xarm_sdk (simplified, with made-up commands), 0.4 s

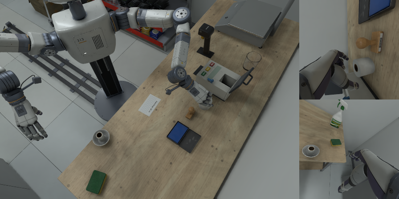R 534 -325 244, 0 0 -100, 100 0 0, 96, tips 15 -12 123, 21 106 124, 4 106 125, -13 107 122, -28 104 102. L 658 444 83, 0 71 -71, -100 1 1, 57, tips 15 3 124, 15 -96 125, 6 -43 74, -10 -40 66, -21 -39 60. Base. Camera 1048 24 1008, -48 14 -87, 40 91 -8
right.set_servo_cartesian([533.8, -324.8, 243.8, 180.0, 0.0, 90.0])
right.set_gripper_position(850)
right.move_thumb(14.9, -12.0, 123.1)
right.move_index(21.1, 105.6, 124.2)
right.move_middle(3.9, 106.3, 125.3)
right.move_ring(-12.5, 106.7, 121.6)
right.move_little(-28.1, 104.4, 102.2)
left.set_servo_cartesian([658.3, 443.6, 83.1, 179.4, 44.9, -90.8])
left.set_gripper_position(507)
left.move_thumb(15.0, 2.5, 124.0)
left.move_index(15.3, -96.4, 125.2)
left.move_middle(6.2, -43.2, 73.9)
left.move_ring(-9.8, -40.1, 65.9)
left.move_little(-21.4, -38.7, 59.5)
base.move(0.0, 0.0, 0.0)

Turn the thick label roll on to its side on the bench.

right.set_servo_cartesian([533.8, -325.0, 243.6, 180.0, 0.0, 90.0])
left.set_servo_cartesian([658.4, 441.8, 75.2, 179.4, 45.0, -90.8])
left.set_gripper_position(457)
left.move_thumb(15.0, -3.0, 124.5)
left.move_index(15.3, -91.9, 125.7)
left.move_middle(6.3, -43.3, 73.7)
left.move_ring(-9.8, -40.2, 65.5)
left.move_little(-21.2, -38.7, 59.6)
base.move(-0.2, -0.1, 0.0)
